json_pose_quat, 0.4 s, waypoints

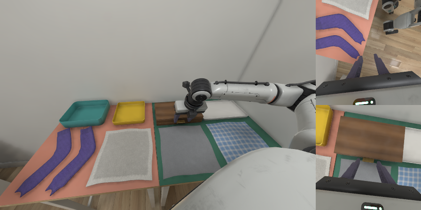R 413 -361 844, 31 -14 -94, -42 -91 0, 66. L 400 300 934, 0 0 -100, -100 0 0, 44. Base. Head -31 39. Camera 143 -44 1273, 66 -40 -64, -51 -86 0
{"right": {"position": [0.413, -0.361, 0.844], "rotation": [0.037, 0.961, -0.214, 0.171], "gripper": 0.066}, "left": {"position": [0.400, 0.300, 0.934], "rotation": [0.001, 0.709, -0.705, -0.001], "gripper": 0.044}, "base": [0.000, 0.000, 0.000], "head": [-0.539, 0.689]}

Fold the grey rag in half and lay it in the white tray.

{"right": {"position": [0.420, -0.309, 0.875], "rotation": [0.057, 0.944, -0.277, 0.172], "gripper": 0.044}}
